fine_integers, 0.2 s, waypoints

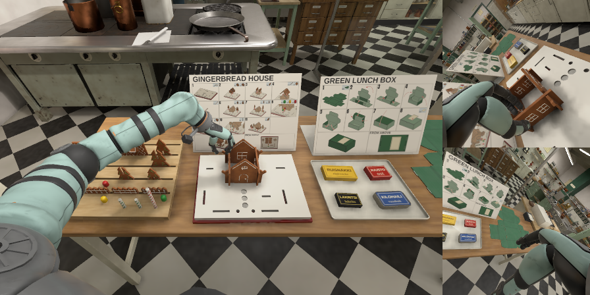R 396 -386 1276, -1 0 -100, 91 -42 -1, 81, tips 13 -10 103, 18 89 104, 3 90 105. L 529 212 982, 0 -1 -100, -47 88 -1, 20, tips 12 -23 104, 18 -55 105, 3 -55 105. Base. Camera 87 29 1485, 65 27 -71, 37 -93 -1
39570,-38553,127639,-26453,-16814,78,8060,1265,-1035,10330,1783,8899,10428,340,8963,10528,52944,21242,98168,-7647,30452,-118,1965,1238,-2312,10429,1770,-5549,10540,333,-5524,10484,0,0,0

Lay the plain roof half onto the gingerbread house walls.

39547,-38511,127661,-26467,-16821,87,8060,1258,-1031,10331,1785,8896,10429,337,8961,10529,51964,26020,98894,-9736,29847,-95,2001,1249,-2333,10433,1768,-5548,10539,335,-5530,10481,-15,9,0
